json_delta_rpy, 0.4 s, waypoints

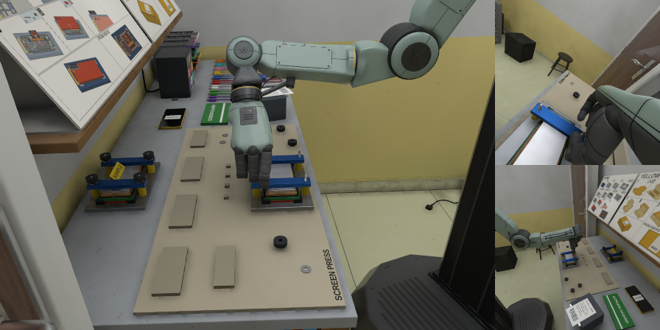R 599 -49 60, -5 4 -100, 34 94 2, 13, tips 22 33 129, 23 79 130, 8 52 90, -13 49 80. Base. Camera 853 602 504, -28 -82 -50, -94 34 -3

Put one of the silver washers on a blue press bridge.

{"arm": {"position": {"x": 3.8, "y": 79.3, "z": 6.5}, "rotation": {"roll": -0.8, "pitch": -0.9, "yaw": -10.2}, "grip": 0.10, "thumb": {"thumb_x": 0.0, "thumb_y": 2.8, "thumb_z": -1.5}, "index": {"index_x": -0.1, "index_y": -3.0, "index_z": -1.0}, "middle": {"middle_x": 0.0, "middle_y": 0.0, "middle_z": -1.0}, "ring": {"ring_x": 0.0, "ring_y": -0.6, "ring_z": -1.2}}}
